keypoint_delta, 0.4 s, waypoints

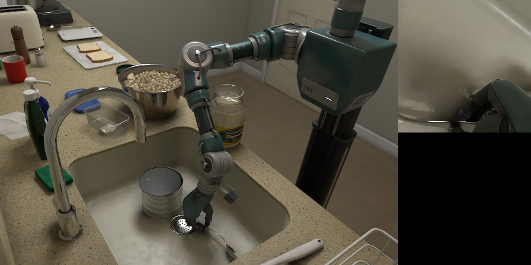R 68 803 675, 32 94 15, -84 35 -41, 2, tips 19 39 123, 22 53 124, 3 59 127, -10 40 66, -21 39 59. Camera 824, 4 56 82, 100 -7 0

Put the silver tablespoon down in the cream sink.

R500500500519493509481508491t499481501i499507501m500507500r500500501l500500500
